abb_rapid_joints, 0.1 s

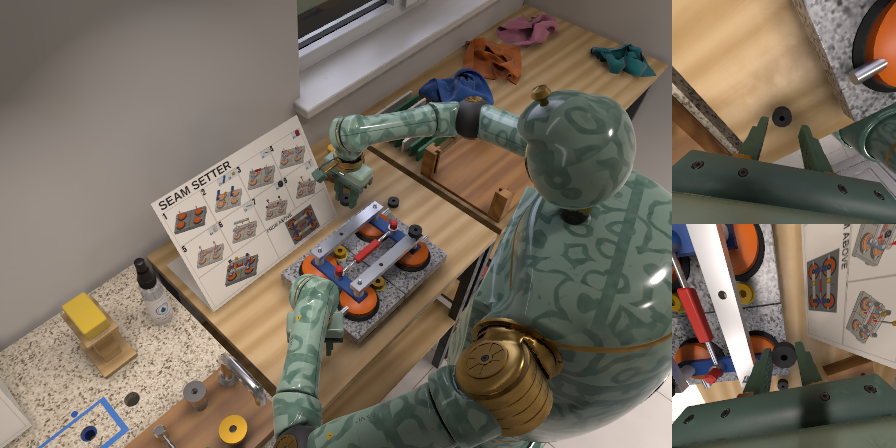R joints 70 34 -70 89 107 -116 7, 515 -192 143, 1 0 -100, 99 -15 1, 31. L joints 56 38 -75 110 93 -109 43, 396 155 61, -1 -1 -100, -86 -50 1, 43. Torso joints 365. Base. Camera 114 613 1123, 30 -57 -77, -87 -49 2
T_ROB_R: MoveAbsJ [70.4,34.4,-69.6,88.9,107.4,-115.7,7.1], vmax, fine, tool0;
T_ROB_R: g_MoveTo 30.8;
T_ROB_L: MoveAbsJ [56.3,38.2,-75.1,109.8,93.5,-109.2,42.9], vmax, fine, tool0;
T_ROB_L: g_MoveTo 42.8;
Set_torso [365.5];
Set_base [0.0,0.0,0.0];

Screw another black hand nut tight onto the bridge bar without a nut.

T_ROB_R: MoveAbsJ [72.0,29.9,-69.7,89.5,109.9,-119.9,-7.8], vmax, fine, tool0;
T_ROB_R: g_MoveTo 24.7;
